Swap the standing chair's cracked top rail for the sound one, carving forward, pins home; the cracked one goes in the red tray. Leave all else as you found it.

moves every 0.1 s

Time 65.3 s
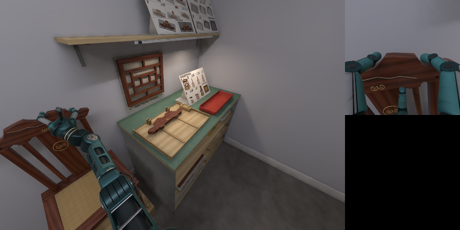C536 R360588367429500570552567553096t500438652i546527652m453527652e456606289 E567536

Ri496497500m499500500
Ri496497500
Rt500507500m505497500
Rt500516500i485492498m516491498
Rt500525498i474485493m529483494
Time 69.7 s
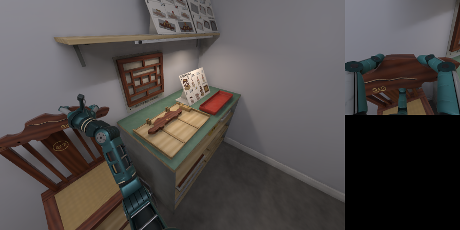C536 R393581364436524573562572531086t500446652i541523652m453527652e470622287 E567536

R552513501490504496500t500523496i464487487m539484489
R552513501490503496500i464487487m539484489
R552514501490503496500i464487488m539484489
R552514501490503496500t500523497i464487488m539484489
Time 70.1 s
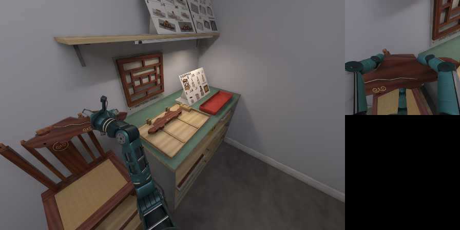C536 R415588365442538572568570518086t500446652i540523652m453527652e480628288 E567536

R552513501489504496500i464487488m539484489
R551512501490504495500i464487488m539484489
R550512501490503495500i463487488m539484489
R544511500491502496500i463487488m539484489
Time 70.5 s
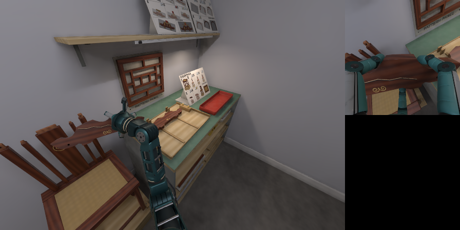C536 R436594365449551569574567506086t500446652i540523652m453527652e490630291 E567536

R535508500492502498500t500522497i463488488m539484489
R523504499495502499500i463488488m539484489
R511501499i463488488m539485489
R502499499499500500500i463488488m539485489
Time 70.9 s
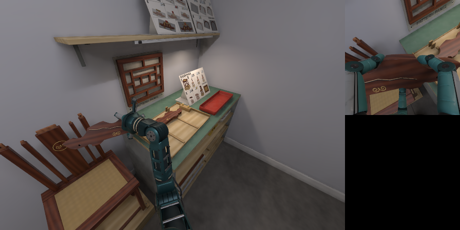C536 R444596365451556567576565501086t500446652i540523652m453527652e495630292 E567536

Ri463488488m539485489
Ri463488488m539485489
Ri463488488m539485489
Ri463488488m539485489
Rt500521497i463488488m539485489
Ri463488488m539485489
Ri463489488m539485489
Ri462489488m539485489
Ri462489488m539485489 B501500501
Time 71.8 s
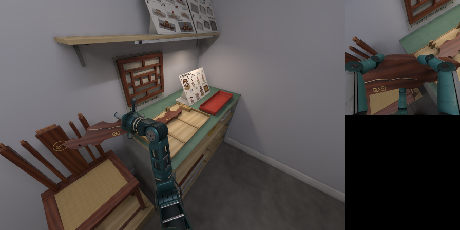C536 R444596365452556567576565501086t500446652i540523652m453527652e495630292 E567536

Ri462489488m539485489 B505500502
Ri462489488m540485489 B510500505
Ri462489488m540485489 B517500508
Ri462489488m540485489 B523500511
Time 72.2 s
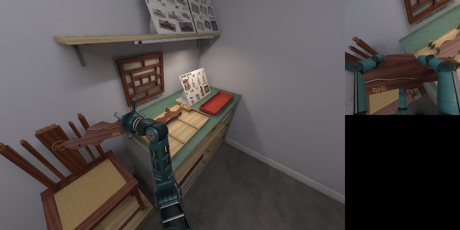C536 R444596365452556567576564501086t500446652i540523652m453527652e495630292 E567536

Rt500520497i462489488m540485489 B529500514
Ri462489488m540485489 B534501517
Ri462490488m540485489 B540501520
Ri462490488m540485489 B545501521
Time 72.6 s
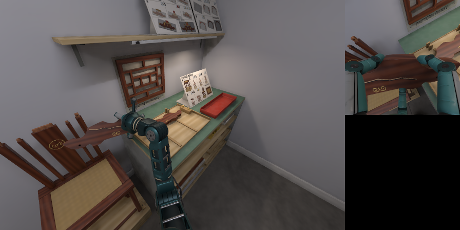C536 R444596365452556567576565501086t500446652i540523652m453527652e497630293 E567536

Ri462490487m540485489 B550501522
Ri462490487m540485489 B554501526
R501499499i462490488m540485489 B559501528
Ri462490488m540485489 B563502531
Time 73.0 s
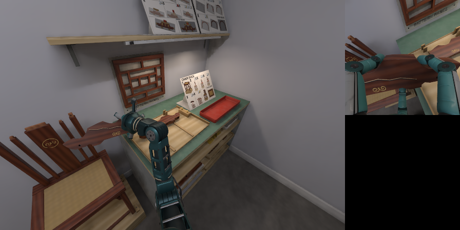C536 R444596365452556567576564501086t500446652i540523652m453527652e495630292 E567536

Ri462490488m540486489 B566502533
Ri462491488m540486489 B569502533
Rt500519498i462491488m540486489 B572502533
Ri462491488m540486489 B574502536
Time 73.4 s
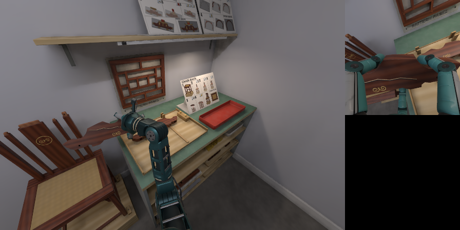C536 R444596365452556567576564501086t500446652i540523652m453527652e495630292 E567536

Ri462491488m540486489 B575503537
Ri462491488m540486489 B577503537
Ri462491488m540486489 B578503536
Ri462491488m540486489 B578503536
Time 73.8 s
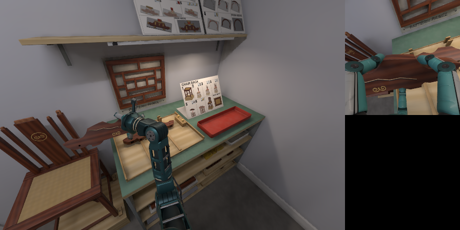C536 R444596365452556567576564501086t500446652i540523652m453527652e495630292 E567536

Ri461491488m540486489 B577503537
Ri461491488m540486489 B576503536
Rt500518498i461492488m540486489 B575503535
Ri461492488m540486489 B574503534
